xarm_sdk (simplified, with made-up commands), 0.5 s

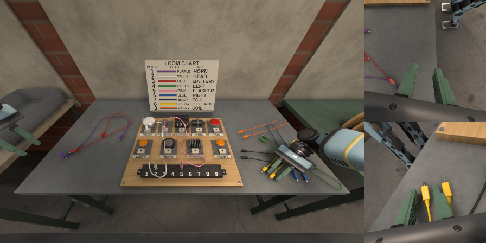R 395 -397 16, -45 66 -61, 83 56 0, 27. L 389 468 233, -7 -29 -95, -96 26 -1, 28. Base. Head 0 45. Camera 181 0 547, 71 0 -70, 0 -100 0
right.set_servo_cartesian([394.6, -397.3, 16.0, -179.6, -52.7, 124.1])
right.set_gripper_position(205)
left.set_servo_cartesian([389.4, 468.3, 232.6, -179.5, -17.3, -105.4])
left.set_gripper_position(216)
base.move(0.0, 0.0, 0.0)
head.move(0.0, 44.6)

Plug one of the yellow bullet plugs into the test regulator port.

right.set_servo_cartesian([394.6, -397.3, 18.0, -179.6, -52.7, 124.0])
right.set_gripper_position(3)
left.set_servo_cartesian([389.3, 468.4, 233.0, -179.5, -17.3, -105.4])
base.move(0.0, -0.1, 0.0)
